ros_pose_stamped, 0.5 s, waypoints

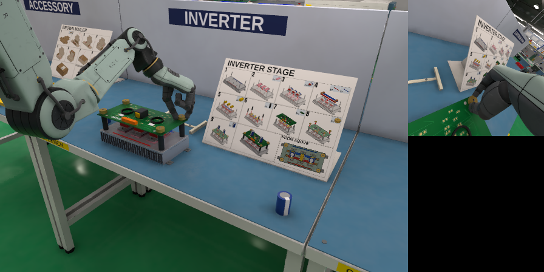R 593 11 124, 3 -3 -100, 62 -79 4, 7, tips 18 37 148, 21 73 150, 8 54 75, -13 52 67. Base. Camera -118 -542 517, 74 49 -46, 55 -84 0
pose: {position: {x: 0.5929, y: 0.0112, z: 0.1244}, orientation: {x: 0.945, y: 0.326, z: 0.009, w: 0.020}}
gripper: {position: 0.0069}
thumb: {thumb_x: 0.0182, thumb_y: 0.0374, thumb_z: 0.1485}
index: {index_x: 0.0210, index_y: 0.0730, index_z: 0.1500}
middle: {middle_x: 0.0081, middle_y: 0.0539, middle_z: 0.0754}
ring: {ring_x: -0.0133, ring_y: 0.0518, ring_z: 0.0671}
base: {forward: 0.0000, left: 0.0000, turn_left: 0.000}

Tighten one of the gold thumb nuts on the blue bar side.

pose: {position: {x: 0.5929, y: 0.0100, z: 0.1232}, orientation: {x: 0.979, y: 0.203, z: 0.005, w: 0.023}}
gripper: {position: 0.0000}
thumb: {thumb_x: 0.0325, thumb_y: 0.0806, thumb_z: 0.1284}
index: {index_x: 0.0298, index_y: 0.0340, index_z: 0.1309}
middle: {middle_x: 0.0080, middle_y: 0.0540, middle_z: 0.0763}
ring: {ring_x: -0.0133, ring_y: 0.0518, ring_z: 0.0670}
